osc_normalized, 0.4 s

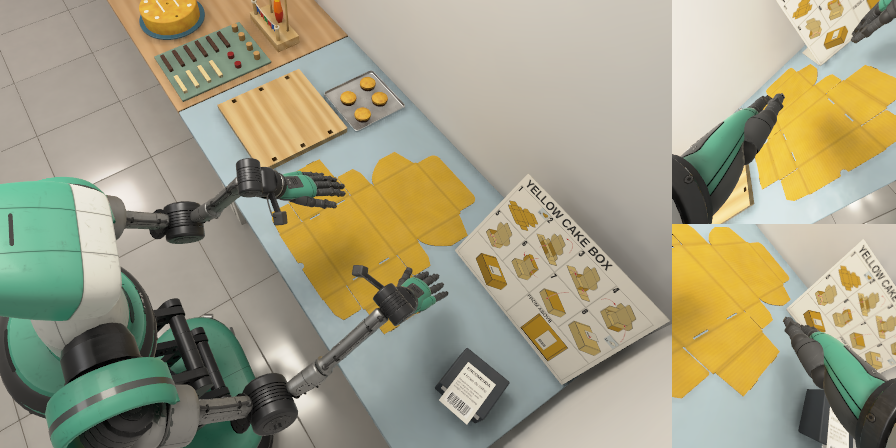R 642 -224 891, -10 -4 -99, 95 30 -10, 28, tips 56 104 74, 26 140 101, 5 154 102, -17 142 101, -40 123 85. L 536 71 971, 0 0 -100, -100 0 0, 30, tips 55 -104 74, 27 -143 96, 5 -154 102, -18 -145 98, -40 -121 88. Base. Camera 330 -482 1965, 22 43 -88, 88 -47 -1

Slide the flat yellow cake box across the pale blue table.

[-0.008, 0.108, -0.021, 0.003, 0.032, 0.048, 0.41, 0.000, 0.000, 0.000, 0.000, 0.000, 0.000, 0.000, 0.000, 0.000, 0.000, 0.000, 0.000, 0.000, 0.000, 0.000, 0.000, 0.000, 0.000, 0.000, 0.000, 0.000, 0.38, 0.000, 0.000, 0.000, 0.000, 0.000, 0.000, 0.000, 0.000, 0.000, 0.000, 0.000, 0.000, 0.000, 0.000, 0.000, 0.000, 0.000, 0.000]
